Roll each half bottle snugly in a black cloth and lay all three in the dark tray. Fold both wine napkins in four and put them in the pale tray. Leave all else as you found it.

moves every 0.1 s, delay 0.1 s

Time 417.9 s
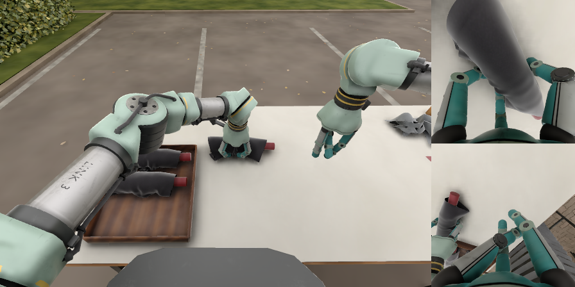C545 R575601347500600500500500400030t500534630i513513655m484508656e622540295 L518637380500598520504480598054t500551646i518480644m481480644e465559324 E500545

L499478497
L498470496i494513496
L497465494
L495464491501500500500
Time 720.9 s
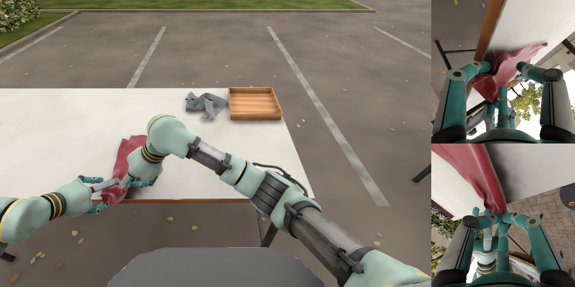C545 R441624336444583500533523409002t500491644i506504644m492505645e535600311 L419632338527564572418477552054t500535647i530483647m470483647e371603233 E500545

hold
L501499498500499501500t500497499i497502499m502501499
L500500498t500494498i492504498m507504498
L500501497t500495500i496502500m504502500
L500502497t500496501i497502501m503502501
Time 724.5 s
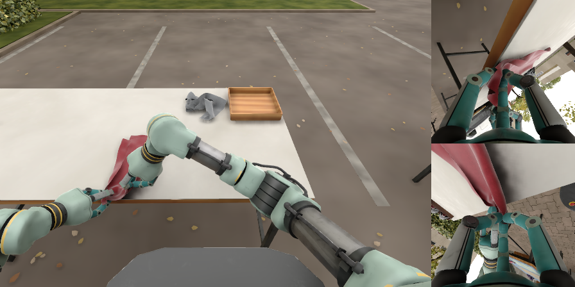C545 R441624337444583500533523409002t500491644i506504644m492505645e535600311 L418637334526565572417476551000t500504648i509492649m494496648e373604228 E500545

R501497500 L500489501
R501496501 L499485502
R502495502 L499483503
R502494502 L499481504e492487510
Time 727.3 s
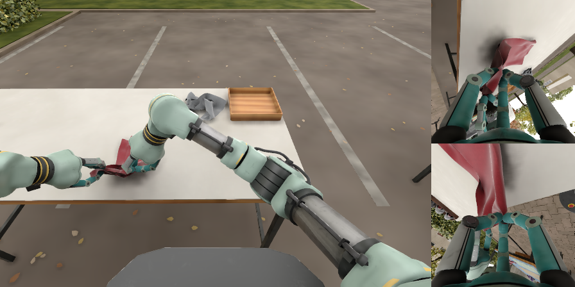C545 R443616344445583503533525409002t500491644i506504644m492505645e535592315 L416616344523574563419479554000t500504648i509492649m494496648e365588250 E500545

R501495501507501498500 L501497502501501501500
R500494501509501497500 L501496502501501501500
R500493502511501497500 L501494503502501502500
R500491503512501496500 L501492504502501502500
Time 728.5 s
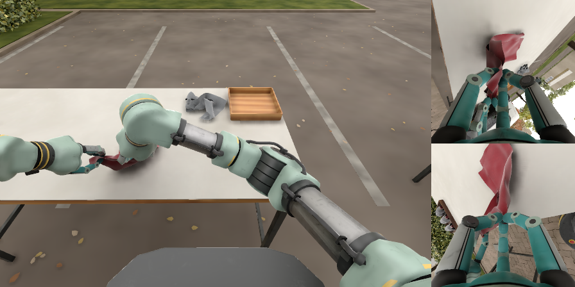C545 R443605351458581541534556424002t500491644i507504644m492505645e532585317 L417607351521572566422471556000t500504648i509492649m494496648e365586257 E500545

R501482507513502495500 L502483508501501502500
R501481507513502495500 L502482508501501502500
R501481507513502496500 L502482508502501502500
R500481507513502496500 L502482508502501502500
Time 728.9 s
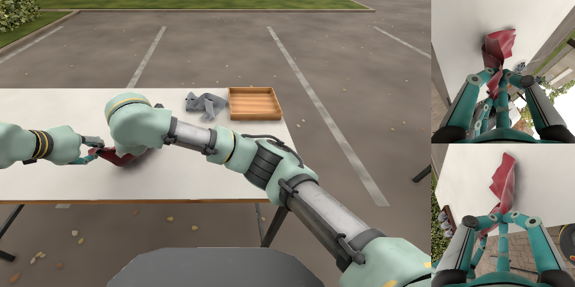C545 R443599354464575555536565433002t500491644i507504644m492506645e530580318 L417602354520571567424468556000t500504648i509492649m494496648e366584262 E500545

R500480507513502496500 L502481509502501502500
R501479508512502496500 L502480509502501502500
R502479509510501497500 L502479509502501502500
R502477510508501498500 L503478510503501501500
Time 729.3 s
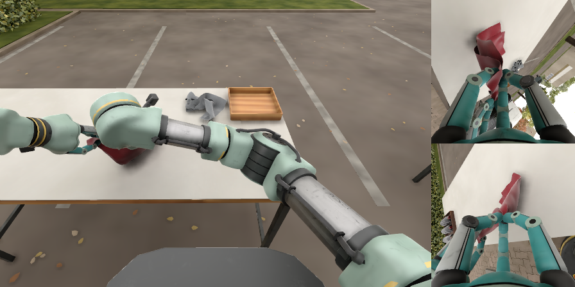C545 R443592358469568566538573443002t500491644i507504644m492506645e528576319 L417595357519570569425465557000t500504648i509492649m494496648e367582267 E500545

R502474511506500499500e496487502 L503474512504500500500
R502470512505500500500 L503471513504500499500
R503467514504500500500 L503468514504500499500
R504466515504500501500 L504466515504500499500
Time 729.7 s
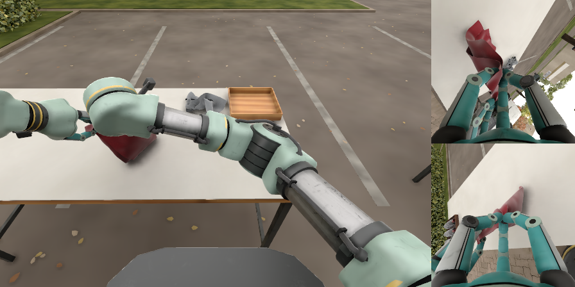C545 R443582363469564571538576448002t500491644i507504644m492506645e527570320 L418585363520567572425463555000t500504648i509492649m494496648e369580273 E500545

R505465514504500501500 L504464514504500499500
R506465513504500501500 L504464513504500499500
R506466511504500500500 L504466511504500499500
R506468509504500500500 L505467509504500499500
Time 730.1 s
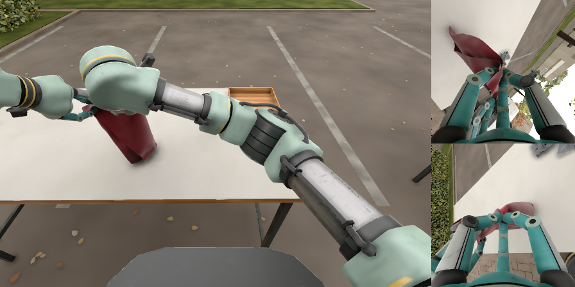C545 R445570368469560574538579452002t500491644i507504644m492506645e527563321 L419573368520563575425461553000t500504648i509492649m494496648e371576279 E500545

R508470506505500500500 L508470507504500499500
R511471504505500500500 L512471505504500499500
R517471503504500500500 L517471503504500499500
R523471503504500500500 L522471503504500499500
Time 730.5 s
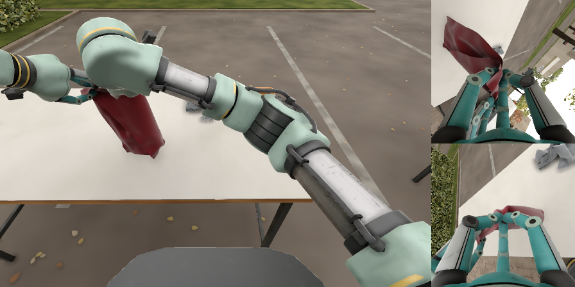C545 R448560371469556577538581456002t500491644i507504644m492506645e530557323 L423563371521559578424460551000t500504648i509492649m494496648e374572285 E500545

R528473502504500500500e517494505 L527473502504500499500
R531475501504500500500e520497505 L531475502504500499500
R532480500504501500500e522499505 L532479501505500499500
R533484500504501500500e526498505 L532483500504500499500e513492519
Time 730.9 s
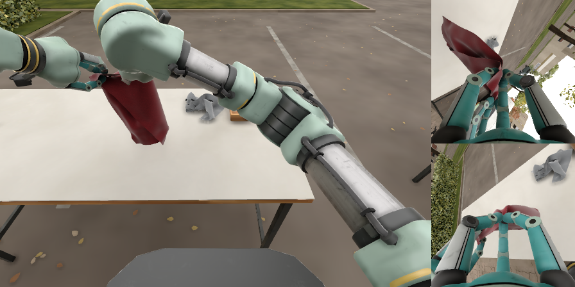C545 R458552372469552579538583460002t500491644i507504644m492506645e537556324 L432555372522555581424458549000t500504648i509492649m494496648e378569293 E500545

R531490499503500500500 L531489499503500499500e511490516
R530491499502500500500 L530491499502500500500e508487513
R530494498502500500500 L530495498e508487512
R531496498 L531496498501500500500e513489515
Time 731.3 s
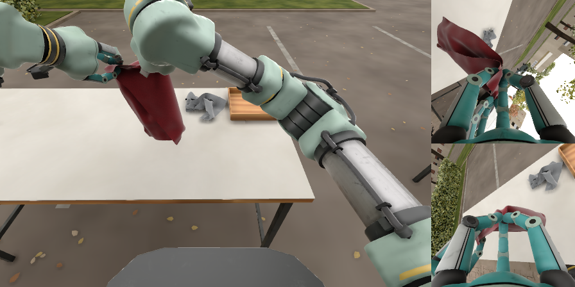C545 R469548372469550581538585463002t500491644i507504644m492506645e547555326 L443551372522553582423457548000t500504648i509492649m494496648e382563298 E500545

R532496499 L532496498e513488515
R532496499 L533496499e513487515
R533497498 L532496499501501500500e514484514
R533497498501500500500 L533496498e514485514
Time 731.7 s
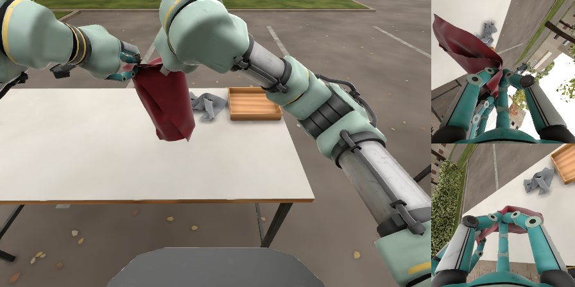C545 R480547372469549581538585463002t500491644i507504644m492506645e557556326 L455550372522552582423457548000t500504648i509492649m494496648e386557304 E500545

R534497498 L533496498e515483514
R534498499 L534497498501500499500e518482514
R535497499 L535497499e519478514
R535498498 L536498498e519476513
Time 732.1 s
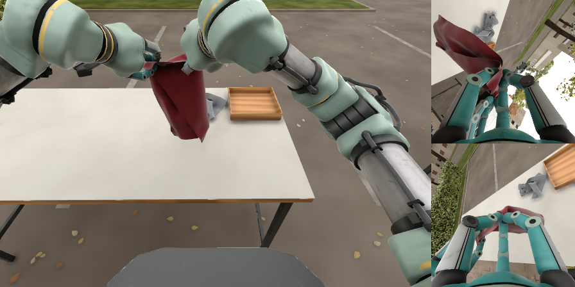C545 R492547372469548582538585464002t500491644i507504644m492506645e568557325 L466549372523551583423457547000t500504648i509492649m494496648e392550308 E500545

R536498498501500500500 L536497498e522473513
R536498498 L536498498501500500500e522474512
R534498498 L534498499e523475511
R531498498 L531498499e522479510
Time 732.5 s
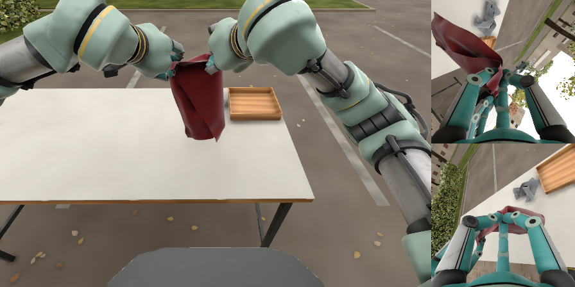C545 R505546372469548582538586465002t500491644i507504644m492506645e579559323 L479549372523550584423457547000t500504648i509492649m494496648e399539313 E500545

R526498499 L525498498e520486509
R522498499 L521498498e517488507
R516499499 L516499498e514490505
R512499498 L512498499e510491503
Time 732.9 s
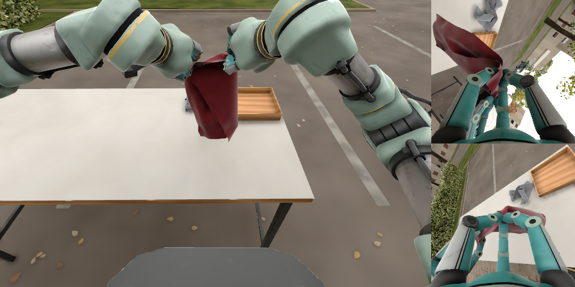C545 R513546372469548582538586465002t500491644i507504644m492506645e587560320 L487549372523550584423457547000t500504648i509492649m494496648e406534315 E500545

Le506496502
hold
R500499499501501500500 L500499498
R500499499
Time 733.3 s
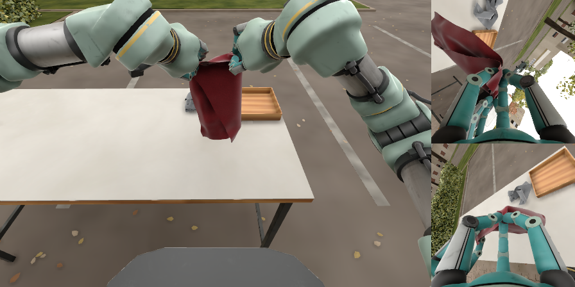C545 R515547372469547582538586465002t500491644i507504644m492506645e588561320 L489549372523550584423457547000t500504648i509492649m494496648e407532315 E500545

hold
R500498498
hold
hold
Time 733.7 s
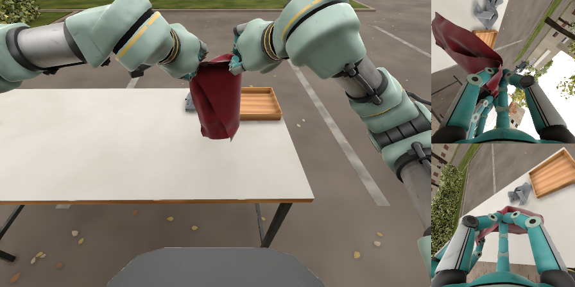C545 R515547372470547583538586465002t500491644i507504644m492506645e588561320 L489549372523550583423457547000t500504648i509492649m494496648e407532315 E500545

hold
hold
hold
hold
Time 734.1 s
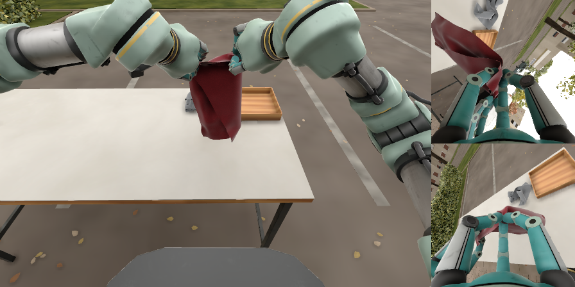C545 R515547372470547583538586465002t500491644i507504644m492506645e588561320 L489549372523550583423457547000t500504648i509492649m494496648e407532315 E500545

hold
hold
hold
hold
R497499500500499500500 L497499499
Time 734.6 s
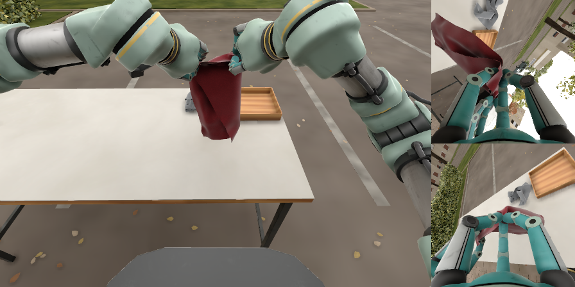C545 R515547372470547583538586465002t500491644i507504644m492506645e588561320 L489549372523550583423457547000t500504648i509492649m494496648e407532315 E500545

R494499501 L494500501
R490500502 L489500502500500499500
R486500503 L485501504
R481501505499500500500 L481501506499499498500
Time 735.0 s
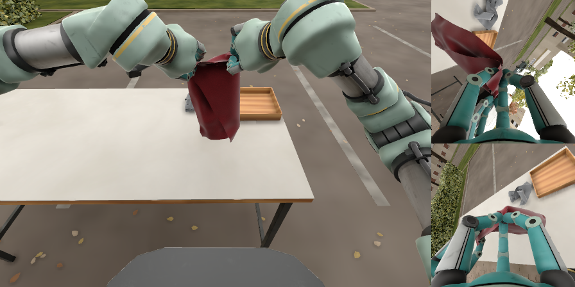C545 R512547373469547582538586465002t500491644i507504644m492506645e585561321 L486549372523550583423457547000t500504648i509492649m494496648e404534314 E500545

R478502507499499501500 L478501507498499498500
R474503508499499501500 L474502509498499497500
R472504510499499501500 L472503510498500497500
R469505511499499500500e470508506 L470504511498500497500
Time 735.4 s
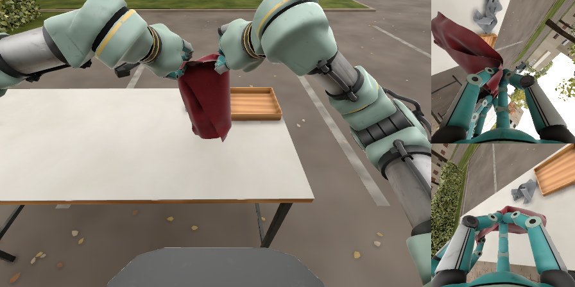C545 R504548376468548581538585464002t500491644i507504644m492506645e577562323 L478551376524551583421461547000t500504648i509492649m494496648e397538311 E500545

R469505511499499501500e470509505 L469505512498500498500
R470505511499499501500e471508504 L469505512498499498500
R471505511499499501500e473506503 L470505512498499497500
R471506511499498501500 L471505512498499497500
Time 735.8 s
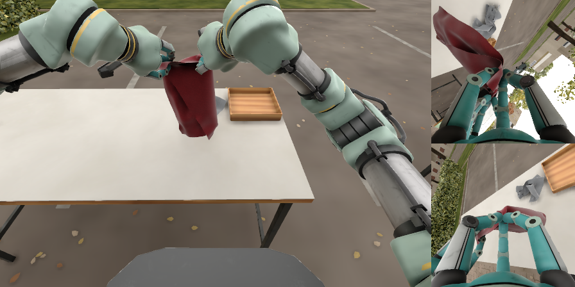C545 R493551381466550580538585463002t500491644i507504644m492506645e567564325 L467553380525553581420464548000t500504648i509492649m494496648e390543306 E500545

R471506511 L471505512498500497500
R472506512499499501500 L471506512498500498500
R472506512499499501500 L472506512498499497500
R472507512 L472506512498499497500
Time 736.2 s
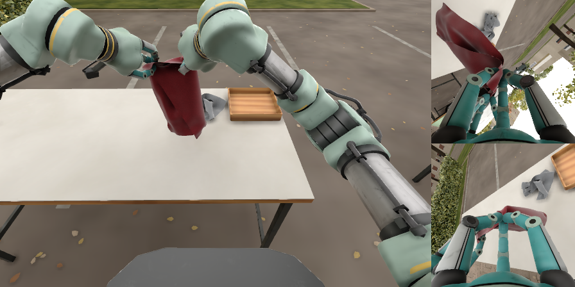C545 R482554386465551579538585462002t500491644i507504644m492506645e557564326 L456556385527554580418469549000t500504648i509492649m494496648e384548302 E500545

R472507511499498500500 L472507513498499497500
R472507512 L472506513498500498500
R472506512499499501500 L472507513498500498500e493506492
R471507513499499501500 L471506514e495503495
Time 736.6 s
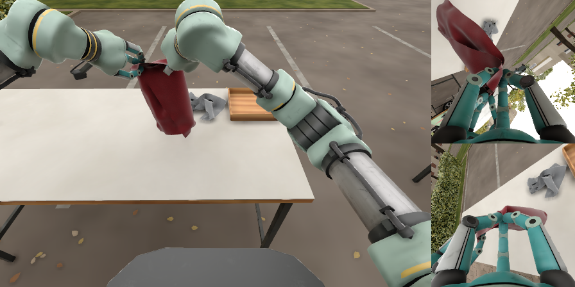C545 R471557391463552577538584462002t500491644i507504644m492506645e548563325 L445559391528556578417473549000t500504648i509492649m494496648e381551298 E500545

R470507515498500501500 L470507515498499500500
R469506517 L468507517
R468508517498500500500 L468508518498500501500
R468509517498500500500 L468509518498500501500
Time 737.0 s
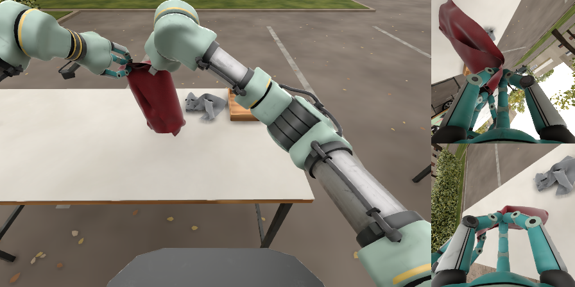C545 R460561397463554576538583460002t500491644i507504644m492506645e536560324 L434563397528557577417475549000t500504648i509492649m494496648e379552297 E500545

R469509517 L469508517498500501500
R472510515498500501500 L472510515498500501500
R476510512 L476510513498500501500
R482512507498500501500 L482512508
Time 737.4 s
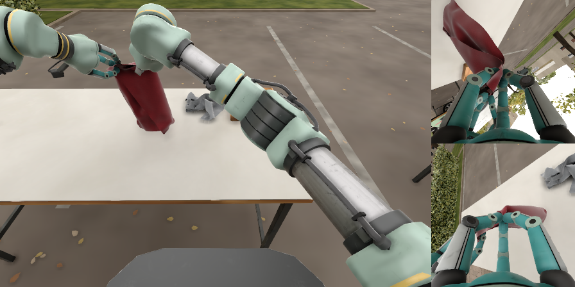C545 R448565404463556574538582457002t500491644i507504644m492506645e523554320 L423567403528560575417475550000t500504648i509492649m494496648e380553297 E500545

R488514502498500500500 L488514503498499501500
R493519492498500500500 L492519493498499501500
R496523483498500500500 L495522485497500501500
R499525476498500500500 L498524477498500501500
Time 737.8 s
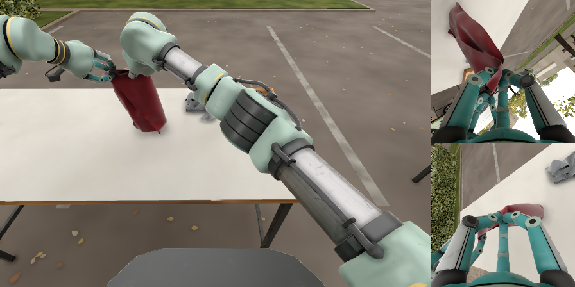C545 R443571404463558572538581455002t500491644i507504644m492506645e519556318 L418573404527562574417476550000t500504648i509492649m494496648e379556295 E500545

R500523474498500500500 L500523474498500501500
R501522472 L501522472
R502520472 L501520472
R502520471 L501519473
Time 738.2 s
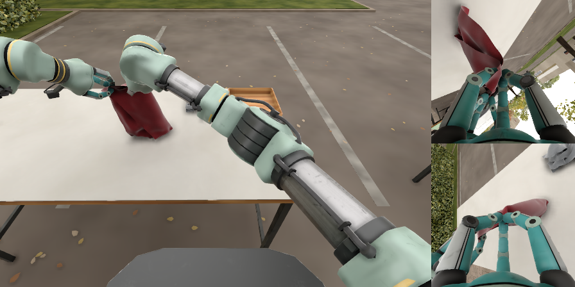C545 R442580395463559571538580453002t500491644i507504644m492506645e524567319 L417582395526564572417476551000t500504648i509492649m494496648e373559288 E500545

R502520472 L501520473
R501521473e505528495 L502521473
R501522474 L502522474
R501522474 L501522474
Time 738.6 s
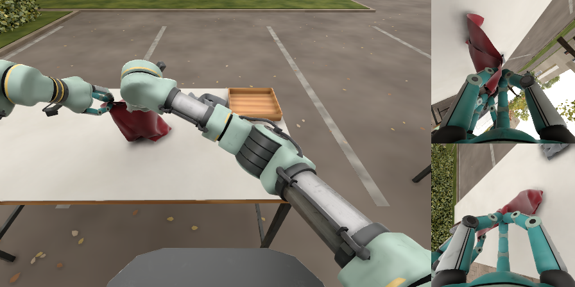C545 R442588386463559571538580453002t500491644i507504644m492506645e527577318 L417590386526564572417476551000t500504648i509492649m494496648e369563280 E500545

R501521475 L501521475e491505482
R502522474 L501522474e491503481
R502522474 L502522474
R502522474 L501522474
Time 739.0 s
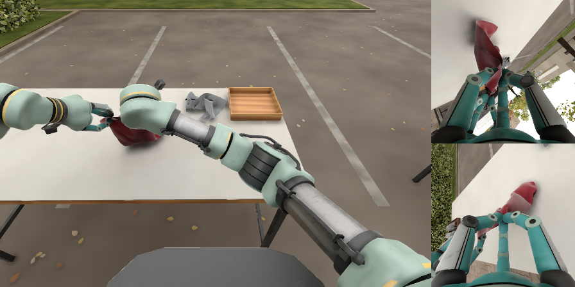C545 R442596377463559571538580453002t500491644i507504644m492506645e529586316 L417598377526564572417476551000t500504648i509492649m494496648e365564273 E500545

R501522475 L502522475
R501522475 L501522475
R501522475 L501522475
R501522475 L501522474
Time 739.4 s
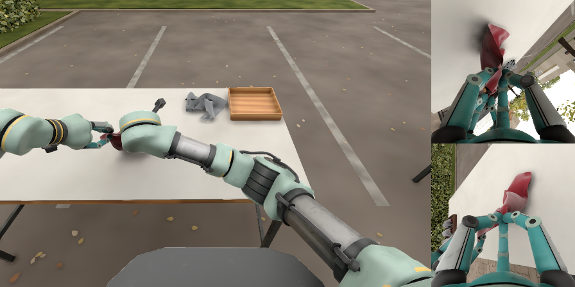C545 R443605368463559571538580453002t500491644i507504644m492506645e530594312 L417607368526564572417476551000t500504648i509492649m494496648e362565266 E500545

R501522475 L502522474
R501522475 L502522474
R501522475 L501521474
R501522475 L501521474
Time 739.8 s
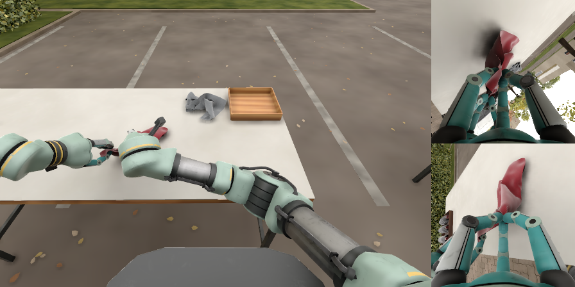C545 R442613359463559571538580453002t500491644i507504644m492506645e531601308 L417615359526564572417476551000t500504648i509492649m494496648e360566260 E500545

R501522475 L501521473
R501521475 L502520473
R501520476 L501519473
R501515480 L501515477
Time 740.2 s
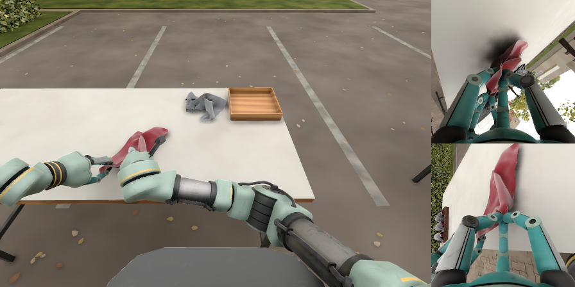C545 R443622351463559571538580453002t500491644i507504644m492506645e532608304 L417623350526564572417476551000t500504648i509492649m494496648e359566254 E500545

R501512484 L501512481
R501509487 L502509485
R501508488 L502509486e500510490
R501507488 L502508487e501516487
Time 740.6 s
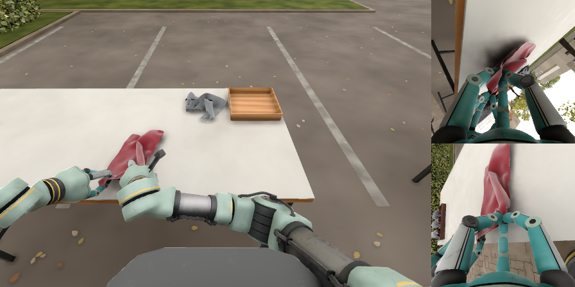C545 R442627345463559571538580453002t500491644i507504644m492506645e532611301 L417628344526564572417476551000t500504648i509492649m494496648e358566251 E500545

R501507488 L501508486e501520482
R501507488 L501507485e502519482
R501507488 L501508485e502519481
R501508486 L501509484e503520480
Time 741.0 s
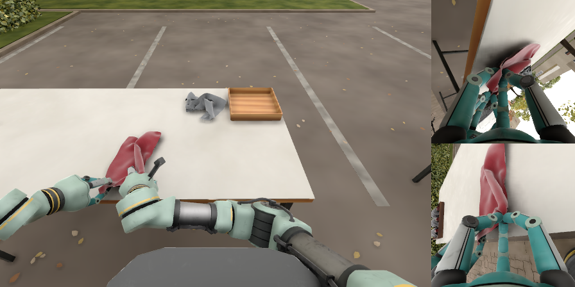C545 R443630341463559571538580453002t500491644i507504644m492506645e532614299 L417632339526564572417476551000t500504648i509492649m494496648e359573244 E500545

R501509484 L501510481e504522475
R501510484 L500510480e505521474
R501509485 L500509481e505518476
R501506488 L500507484e505514481
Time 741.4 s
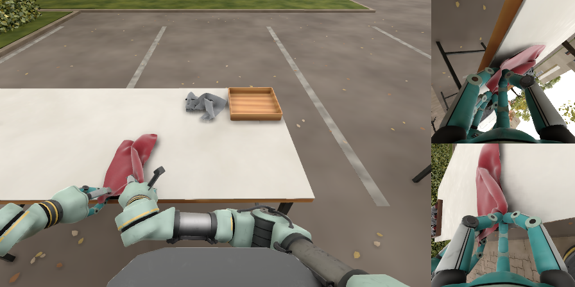C545 R442634336463559571538580453002t500491644i507504644m492506645e532617295 L417636333526564572417476551000t500504648i509492649m494496648e361580235 E500545

R501504491 L501505488e504510486
R501502495 L501503492e503506492
Le501503496
hold
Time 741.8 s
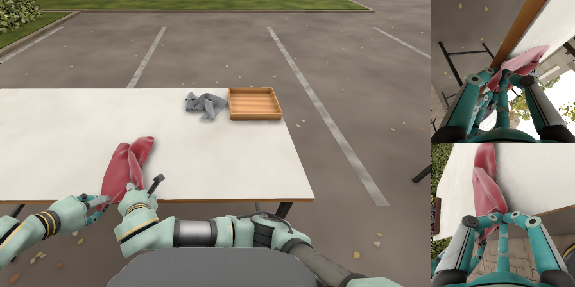C545 R442636333463559571538580453002t500491644i507504644m492506645e532618294 L417638329526564572417476551000t500504648i509492649m494496648e362583231 E500545

hold
R501498499
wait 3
L501498500
hold
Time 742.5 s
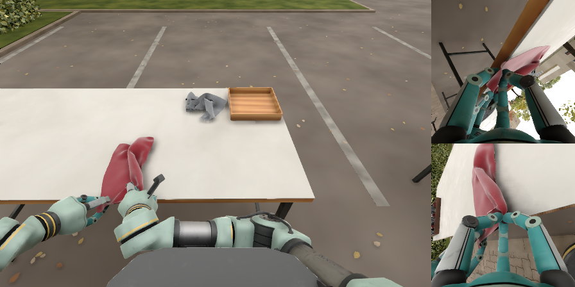C545 R442636333463559571538580453002t500491644i507504644m492506645e532618294 L417638329526564572417476551000t500504648i509492649m494496648e362583231 E500545

hold
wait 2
R501499498 L501499497
R501499497 L501499496e502504496
R501499496 L502499495e503507493
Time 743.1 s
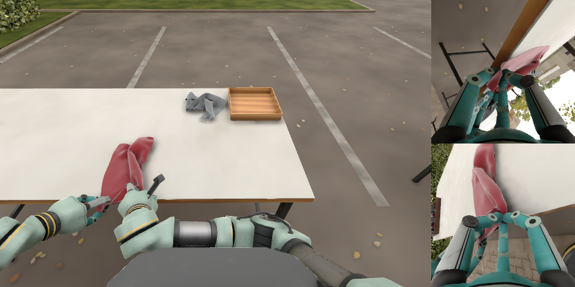C545 R443636333463559571538580453002t500491644i507504644m492506645e532619294 L417638329526564572417476551000t500504648i509492649m494496648e362583231 E500545

R500499495 L502499494e503507492
R500499494499500501500 L502500493500501500500e503506492
R500500494 L501500493e503505492
L501499494e503505493
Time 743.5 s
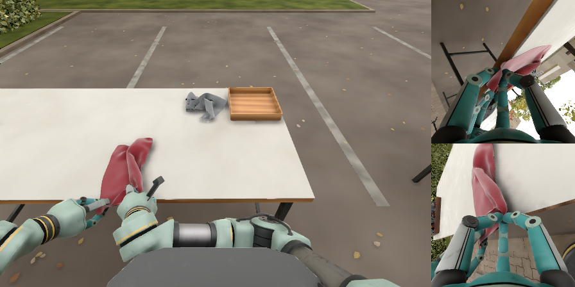C545 R442636331462560571537580453002t500491644i507504644m492506645e532619293 L417638327527564572418476552000t500504648i509492649m494496648e363586228 E500545

R501499497 L502499495e503505494
Le502504497
R501499498 L501499498
hold
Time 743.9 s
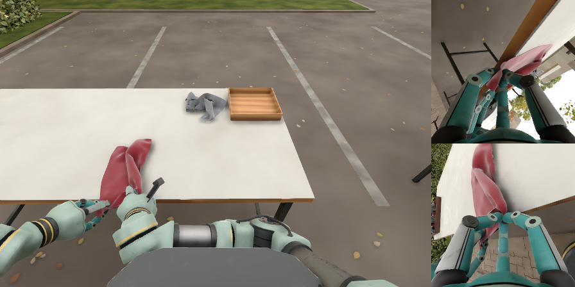C545 R442636331462560571537580452002t500491644i507504644m492506645e532620293 L417639326527564572418476552000t500504648i509492649m494496648e364588226 E500545

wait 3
Li479515486m519511487
Lt500491494i486511490m512507491
Lt500506497i499503495m498500496
Lt500515499i508498498m489494499
Lt500515500i510496499m487492500
Lt500513500i510495500m488492501
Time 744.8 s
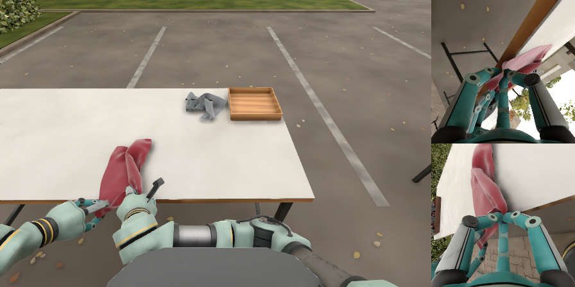C545 R442636331462560571537580452002t500491644i507504644m492506645e532620293 L417639326527564572418476552011t500513646i512493646m489494646e364588226 E500545

Lt500505500i505498501m495497501
Li501499500
hold
Li499500500
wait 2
L501498498
Le502504497
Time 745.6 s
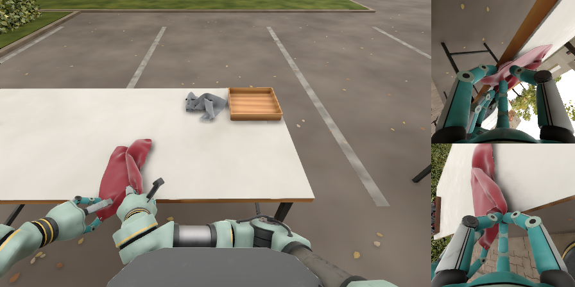C545 R442636331462560571537580452002t500491644i507504644m492506645e532620293 L417639326527564572418476552027t500521647i518489647m481489647e364587226 E500545

L500497497
L500496496500500501500e503506494
L499496495e503504494
L499496495e503504493
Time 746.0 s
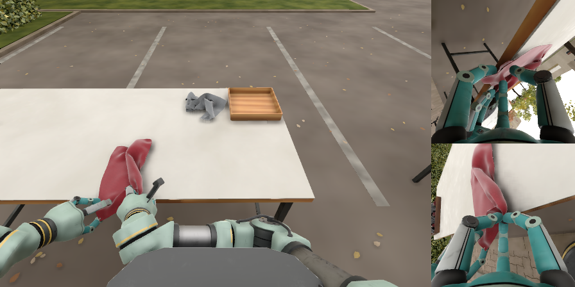C545 R442636331462560571537580452002t500491644i507504644m492506645e532620293 L417638325526564572418476552027t500521647i518489647m481489647e365589223 E500545

L499496495e503503493
L500496496e503504494
L500497496e504506494
L500497497500499500500e503505496
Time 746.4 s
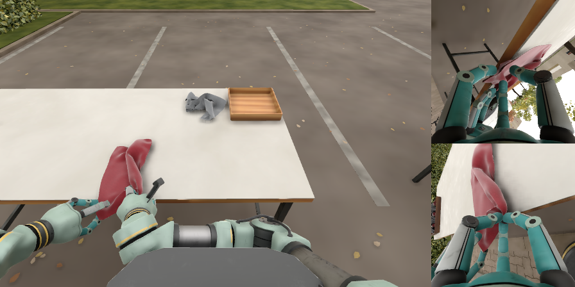C545 R442636331462560571537580452002t500491644i507504644m492506645e532620293 L416637324526564572418476552027t500521647i518489647m481489647e366591221 E500545

Le502504498
hold
hold
hold
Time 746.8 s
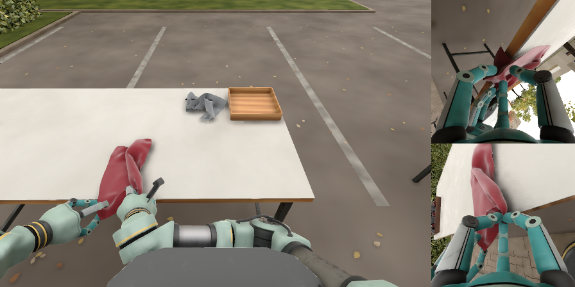C545 R442636331462560571537580452002t500491644i507504644m492506645e532620293 L416637323526565572417476551027t500521647i518489647m481489647e367592220 E500545

hold
hold
hold
hold
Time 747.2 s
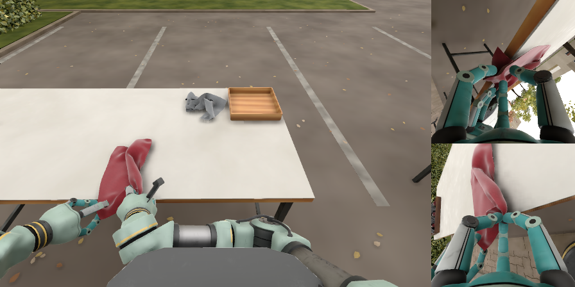C545 R442636331462560571537580452002t500491644i507504644m492506645e532620293 L416637323526565572417476551027t500521647i518489647m481489647e367592220 E500545

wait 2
R501497500
R502496502
R502494504499500500500
R503493507
R504492509499500500500
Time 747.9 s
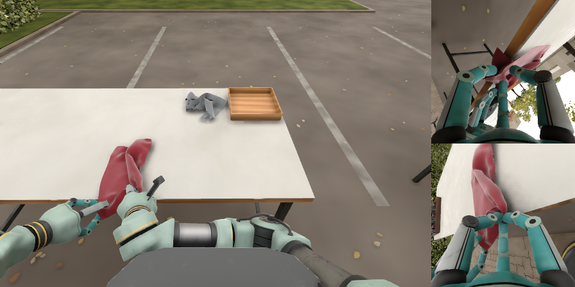C545 R443635332462561570537579452002t500491644i507504644m492506645e532619294 L416637323526565572417476551027t500521647i518489647m481489647e367592220 E500545

R505492510498500500500
R505492511
R505493512498501500500
R505496512498501499500
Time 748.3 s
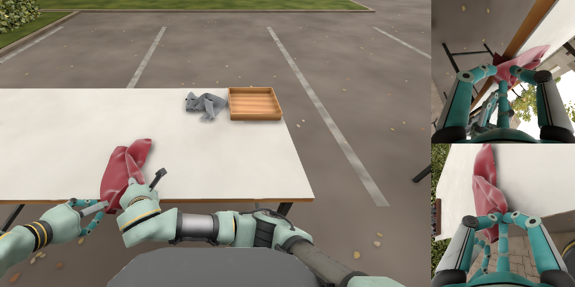C545 R444633336463562569537578450002t500491644i507504644m492506645e533617296 L416637323526565572417476551027t500521647i518489647m481489647e367592220 E500545

R505497512497500499500
R506498513496500500500
R506498513496500501500
R506498513496500500500
